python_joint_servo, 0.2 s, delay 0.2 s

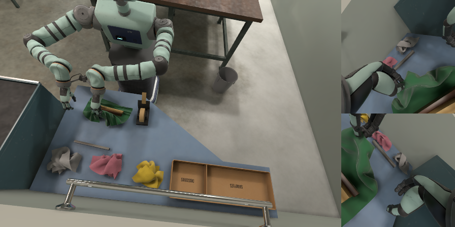R joints 73 64 -47 111 80 -95 89, 601 -202 73, 0 0 -100, 100 0 0, 36, tips 12 15 104, 18 64 105, 3 64 105. L joints 110 31 -78 83 88 -94 108, 628 -37 108, -1 1 -100, -100 0 1, 0, tips 13 -36 103, 18 -47 105, 3 -47 104. Torso joints 118. Base. Camera 961 297 875, -44 5 -90, -12 99 11
right.servo_j([1.278, 1.121, -0.823, 1.944, 1.392, -1.666, 1.559])
right.gripper.move(0.036)
right.move_thumb(0.012, 0.015, 0.104)
right.move_index(0.018, 0.064, 0.105)
right.move_middle(0.003, 0.064, 0.105)
left.servo_j([1.922, 0.545, -1.368, 1.452, 1.536, -1.649, 1.890])
left.gripper.move(0.000)
left.move_thumb(0.013, -0.036, 0.103)
left.move_index(0.018, -0.047, 0.105)
left.move_middle(0.003, -0.047, 0.104)
torso.move(0.118)
base.move(0.000, 0.000, 0.000)

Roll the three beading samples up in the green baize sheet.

right.servo_j([1.276, 1.119, -0.824, 1.942, 1.388, -1.664, 1.558])
right.move_thumb(0.013, 0.015, 0.104)
left.servo_j([1.877, 0.510, -1.399, 1.383, 1.463, -1.565, 1.844])
left.move_thumb(0.014, -0.044, 0.100)
left.move_index(0.017, -0.040, 0.102)
left.move_middle(0.003, -0.046, 0.103)
